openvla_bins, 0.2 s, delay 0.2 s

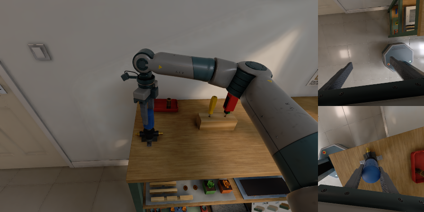R -49 55 594, 0 81 58, 37 -54 76, 50. L -504 103 258, 0 81 58, 99 -6 8, 128. Base. Head -6 36. Camera 522, 0 -81 -58

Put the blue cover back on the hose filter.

128 129 128 128 128 128 80 128 128 128 128 128 128 255 128 128 128 128 128
